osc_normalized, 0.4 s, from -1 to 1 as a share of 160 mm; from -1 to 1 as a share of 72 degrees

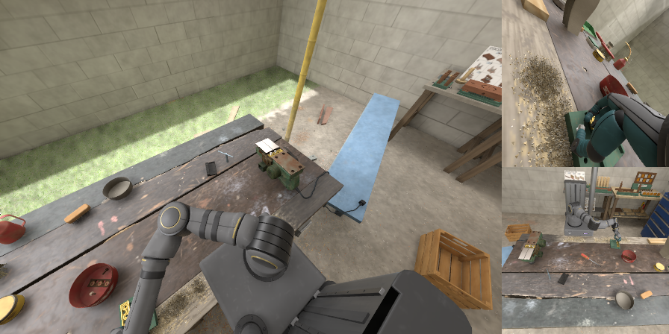R 159 461 823, 0 0 -100, 85 53 0, 8, tips 15 25 90, 15 54 91, 5 37 62. Base. Head -38 52. Camera -2 113 1560, 49 -39 -78, -62 -78 0

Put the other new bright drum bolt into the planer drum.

[0.001, 0.002, 0.051, -0.001, -0.001, 0.238, 0.80, 0.000, 0.000, 0.000, 0.000, 0.000, 0.000, 0.000, 0.000, 0.000, 0.000, 0.000, 0.000, 0.000, 0.000]
